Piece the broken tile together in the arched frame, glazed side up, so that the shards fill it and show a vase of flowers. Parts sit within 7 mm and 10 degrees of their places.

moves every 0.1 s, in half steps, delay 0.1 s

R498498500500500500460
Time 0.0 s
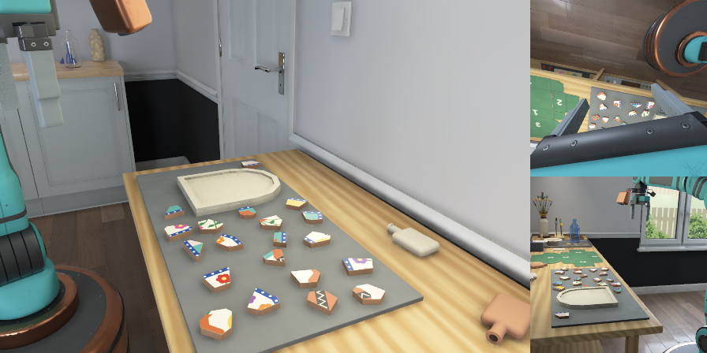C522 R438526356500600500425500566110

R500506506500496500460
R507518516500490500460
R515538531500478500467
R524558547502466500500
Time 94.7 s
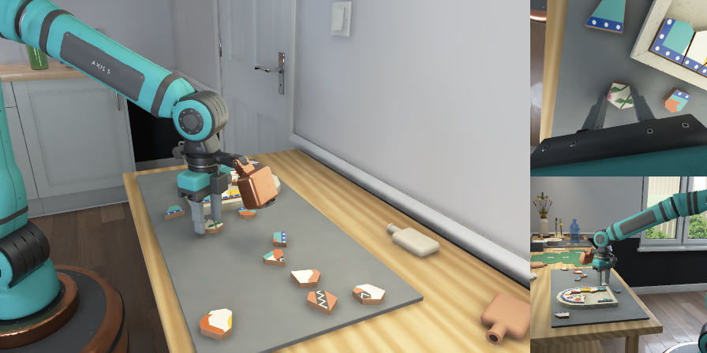C522 R473602431500600500552500585042

R498496500
R498486500
R498474502500498500500
R500458508500492500500
R505450518500482500500
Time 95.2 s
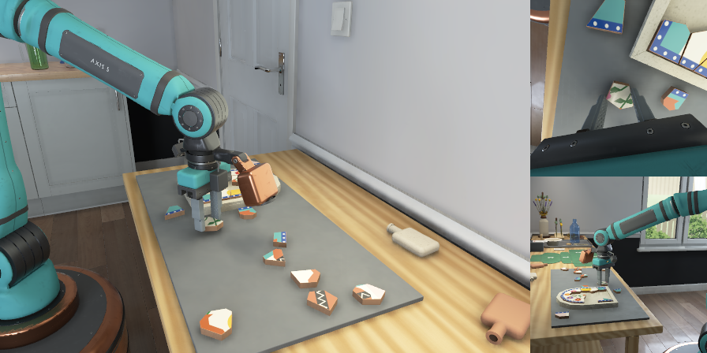C522 R473600431500600500552500586042

R512450536500468500500
R520454553500452500500
R529466575500434500500
R536476589500420500500
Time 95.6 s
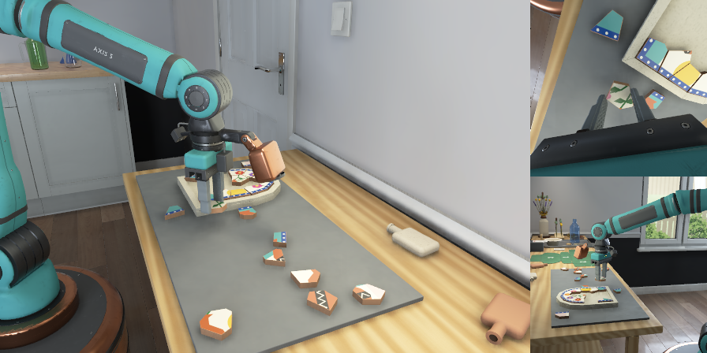C522 R475592437500600500534500594042

R540486598502412500500
R541492602502408500500
R541496604502408500500
R541498604502406500500
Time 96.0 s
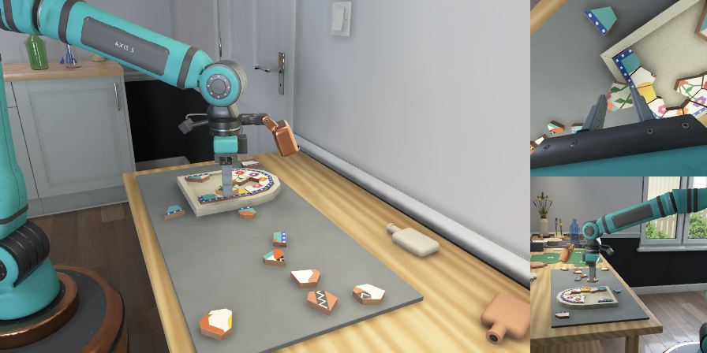C522 R482590453500600499484501599042

R541500604502406500500
R541504602502408500500
R536508591502420500500
R529514577502432500500
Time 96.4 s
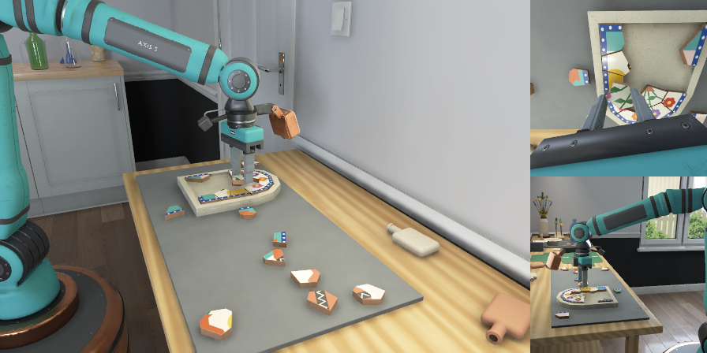C522 R489590470500600500436500577042

R520516555502452500500
R514514535502468498500
R507510520500482498500
hold
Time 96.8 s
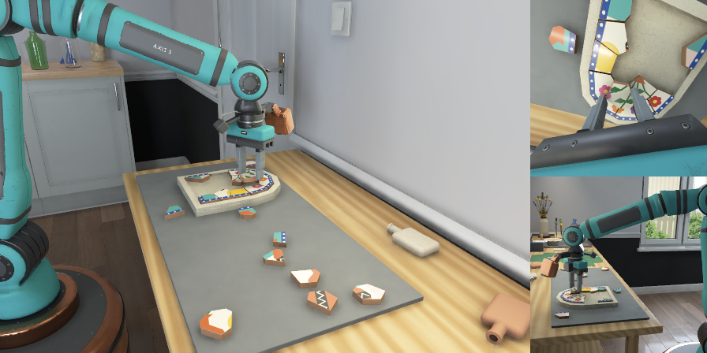C522 R493593479500600500417500556042

hold
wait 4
R498500500
R498504500
R496508500
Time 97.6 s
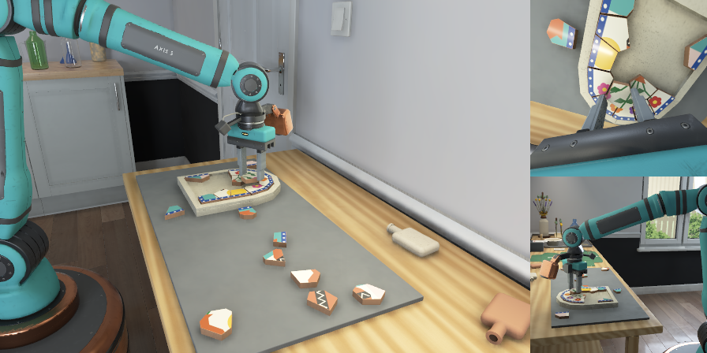C522 R494594480500600500416500554042

R496510500
R498510500
R498508500
hold
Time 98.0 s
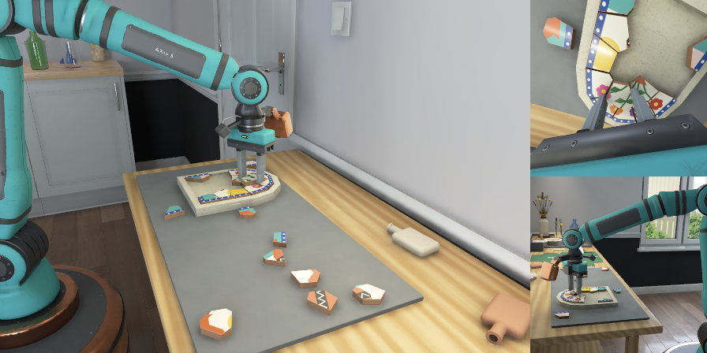C522 R494596480500600500416500554042

hold
hold
R498498500502502500510
R498498500502502500505
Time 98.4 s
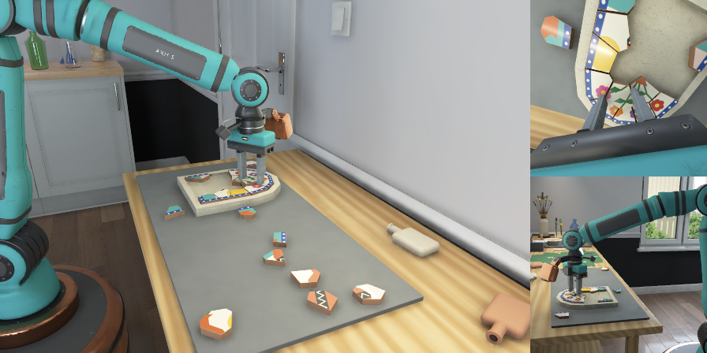C522 R494597480500600500416500554042

R498492500
R498484496500500500500
R497474486
R497468470500498500500
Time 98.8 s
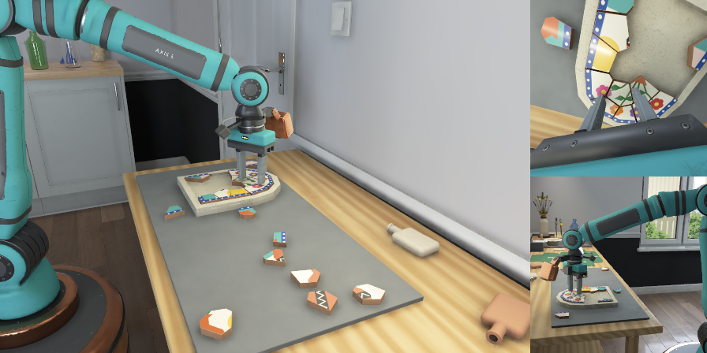C522 R494596480500600500416500555047

R493468442
R492472414500496500509
R489480382
R490486358498496500500
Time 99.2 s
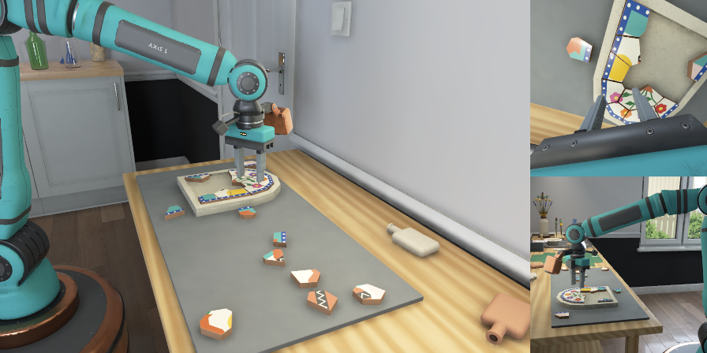C522 R493591470500600501416500553056

R487490342498496500500
R487494336498494500500
R487496334500494500500
R487498334500494500500
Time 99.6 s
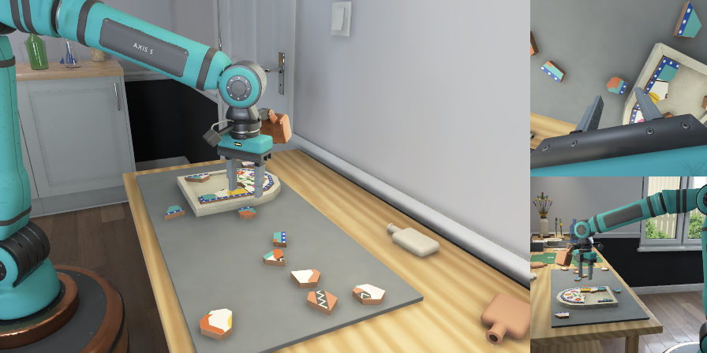C522 R491590444500600501414500551056

R487498334498494500500
R487500334498494500500
R487498334498494500500
R487498334
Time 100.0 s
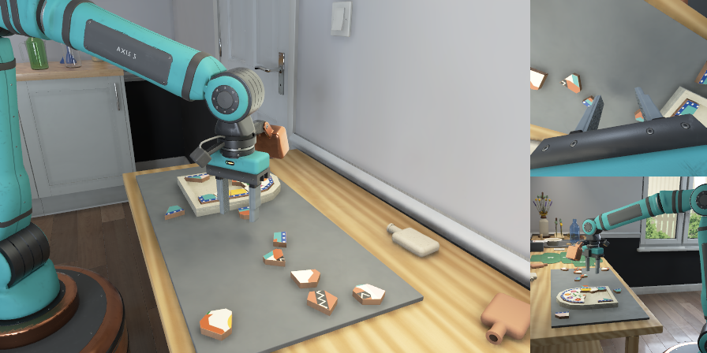C522 R490590417500600501412499548056

R487498332498496500500
R487500332498494500500
R487502332
R487506336498494500500
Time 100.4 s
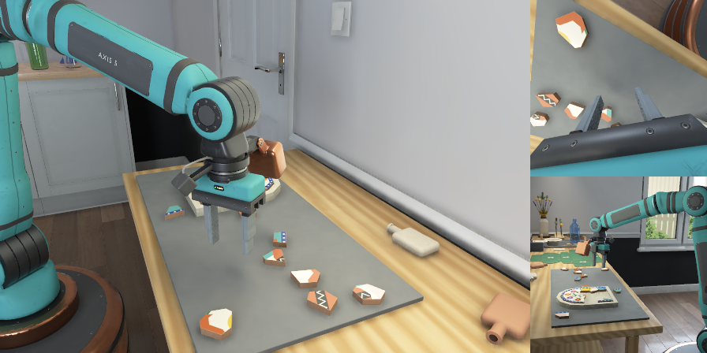C522 R488590390500600501411499546056

R490514354
R491522380498496500500
R492526414
R495524442
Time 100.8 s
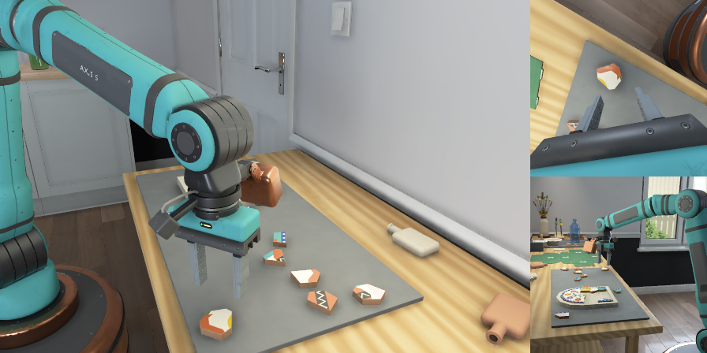C522 R486593367500600501410499543056

R497516468498498500500
R497508484
hold
hold
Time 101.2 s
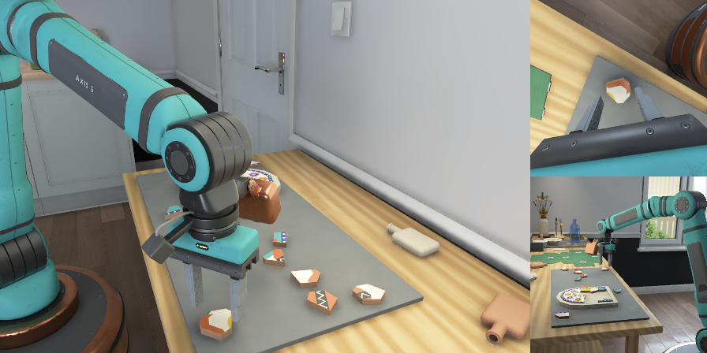C522 R486596361500600500409500542056

hold
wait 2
R498510500
R498520500500502500500
R498528500
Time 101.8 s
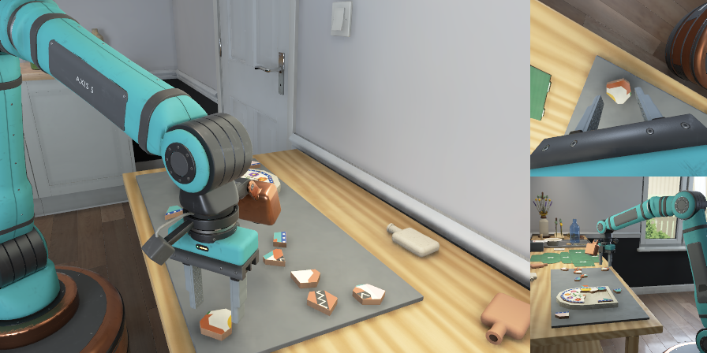C522 R486597361500600500409500542056

R498524500
R498518500
R498512500
hold
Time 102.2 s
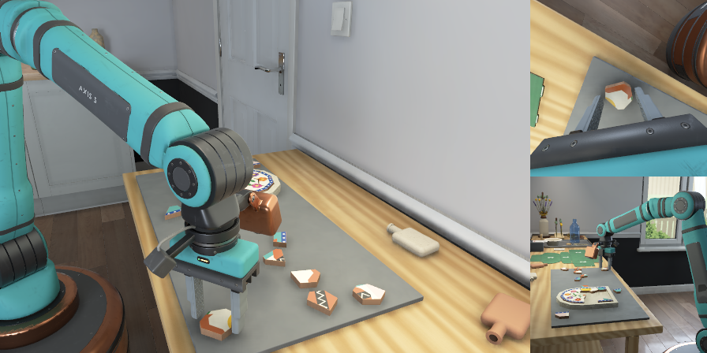C522 R486601361500600500410500543056

R498502500500500498486
hold
hold
R498498500500500500500
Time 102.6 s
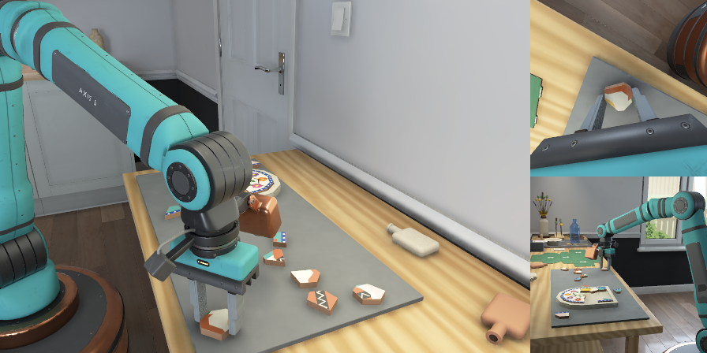C522 R486602361500600500410500543046

R498496500
R498486500
R496474502
R497458512500504500500
R495450528500510500500
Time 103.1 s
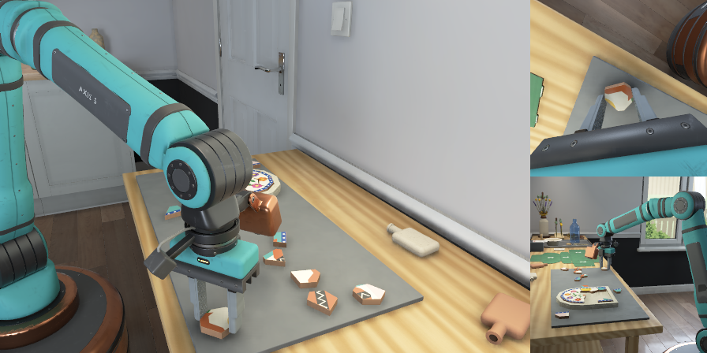C522 R486601361500600500410500543046

R496448554500518500500
R495452580500526500500
R495464610500536500500
R494476634500544500500
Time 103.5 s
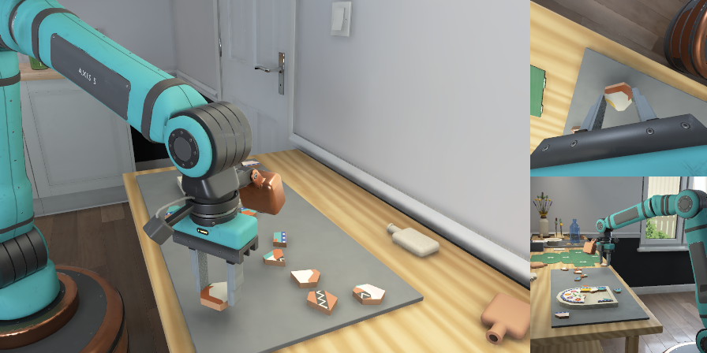C522 R486593368500600500414500551046

R492486648502548500500
R493492654502550498500
R493496656502550498500
R493498656502552500500
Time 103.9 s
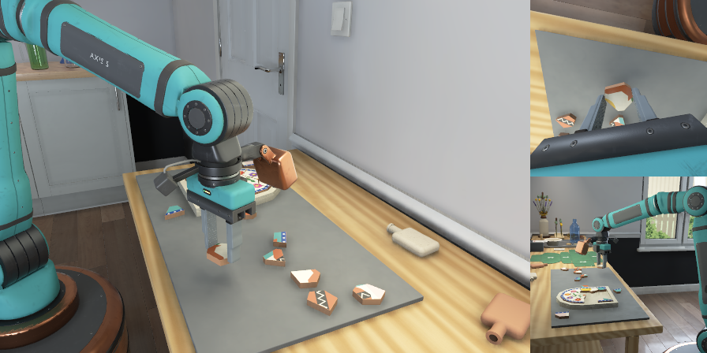C522 R485590392500600500430500572046

R493496656502550500500
R493496656502552500500
R493496656500550500500
R491498657500552500500
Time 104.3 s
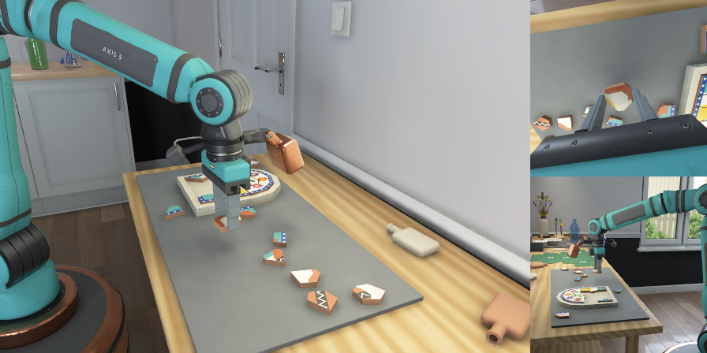C522 R484590417500600500454500589046

R493496656502550500500
R493498656502552498500
R493498656502550498500
R493502652502550500500
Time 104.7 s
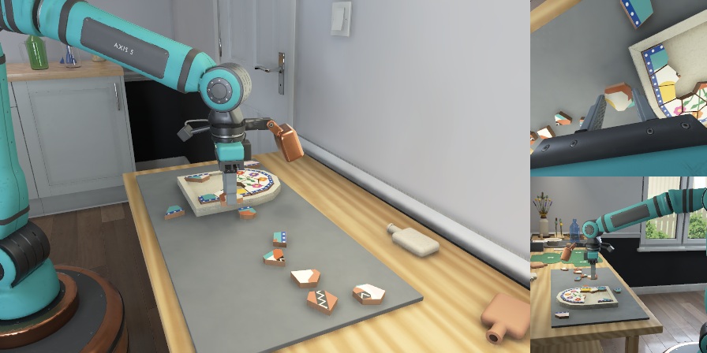C522 R484590443500600500482500598046

R494508636502544500500
R495514612502538500500
R495516580502528500500
R496514554502518500500
